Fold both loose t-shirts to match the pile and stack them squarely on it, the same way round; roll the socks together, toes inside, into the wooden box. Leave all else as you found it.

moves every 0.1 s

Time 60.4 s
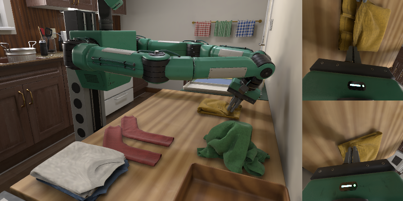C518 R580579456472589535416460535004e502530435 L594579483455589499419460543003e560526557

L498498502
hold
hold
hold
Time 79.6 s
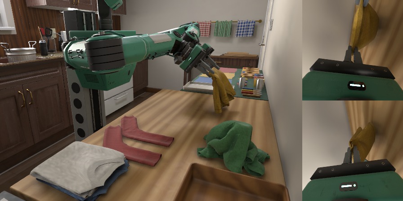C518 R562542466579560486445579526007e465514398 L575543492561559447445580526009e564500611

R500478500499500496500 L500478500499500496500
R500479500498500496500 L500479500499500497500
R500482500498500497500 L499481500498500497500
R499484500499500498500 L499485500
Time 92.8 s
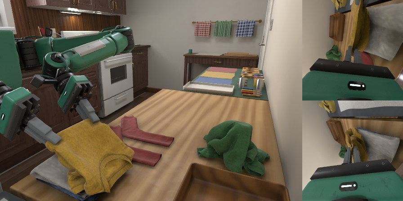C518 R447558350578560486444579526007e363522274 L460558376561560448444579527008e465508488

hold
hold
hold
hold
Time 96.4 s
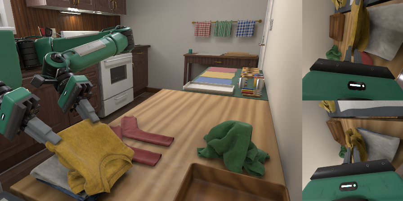C518 R446558350578560485444579526007e363522274 L460558376561560448444579526008e465508488

R493507503 L493506503
R491509504 L492509504500500501500
R491510505501500501500 L491510504
R490511505 L489511505500500501500
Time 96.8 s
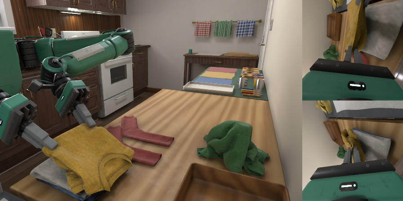C518 R443563352578561486443578527007e363525274 L456563378560561448443578527008e466510487

R489511505500500501500 L489511505
R488511506500500501500 L489510505501500501500e500504496
R488511506e501505501 L488511506e500503496
R489510505501500501500 L488511506501500501500
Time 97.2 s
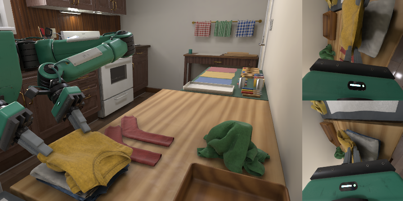C518 R438568354577562486442577528007e364528275 L451568380559563449442577527008e466513486

R489509505 L489510505
R489510505500500502500 L489509505500500502500
R490508505 L489508505
R490507505501500501500 L490507505501500501500
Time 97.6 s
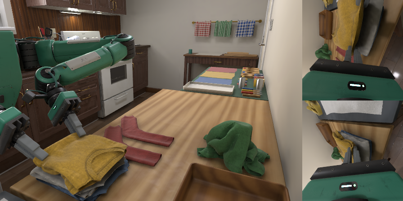C518 R434572356576564487441575528007e364531275 L447572382558564449441576528009e466516485

R491507504501500501500 L491507504501500501500
R493505503 L493505503501500501500
R494503503500500501500 L494504502
R496502502
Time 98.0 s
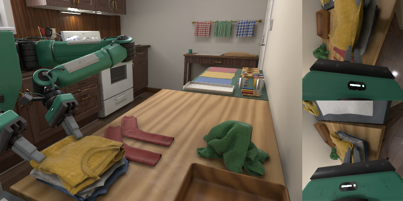C518 R431574358575565487440574529007e364533275 L444574383557565450440575529008e467518484

hold
hold
hold
hold
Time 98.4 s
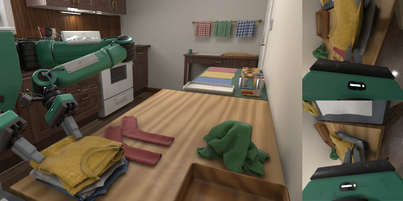C518 R431575358575565487440574529007e364533275 L444575384557565450440575529008e467518484

R499498501500500500505 L500498501500500500504
R499497501500500500510 L499497501500500500508
R500497500 L499498501
R500497500500500500506 L499498500500500501506
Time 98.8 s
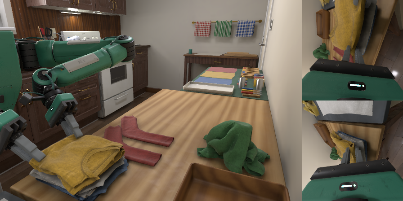C518 R431574358575565487440574529023e364533275 L444574384557565450440575529022e467517484

R499497500 L499497500
R499498501501500501500 L499499500500500501500
R497498501501500502500 L497499501501500502500
R495499502501500503500 L495499502501500503503
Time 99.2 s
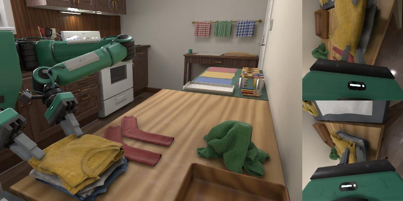C518 R430573358573567488438573529023e364532275 L444573384555567451438573529025e467517484

R493499503502500503500 L493499503501500503500
R492499504502500503503 L492499504502500503500
R491499505502500504500 L491499504502500504500
R491499505501500504500 L490499504501500504500
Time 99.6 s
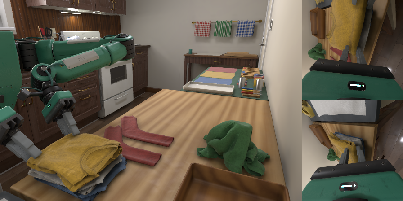C518 R427573359570571490435569531026e364531275 L441573385552571453434569531025e466516484

R492499504502500504500 L491499504502500504500e500494500
R492498504503500505503 L491498504503500505504
R491497504503500506500 L491497504503500506500
R491497505503500507500 L492497504503500507500
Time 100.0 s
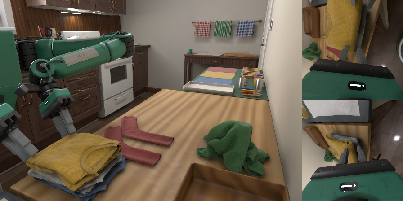C518 R424573361564576493430562534029e365530275 L437573387546576455429562533029e466513485

R491497505503500507500 L492496504503500507500
R491496504503500506500 L491496504503500507500
R493494503501499505500 L493495504502499505500
R495493501500497504504 L496493504501497504504
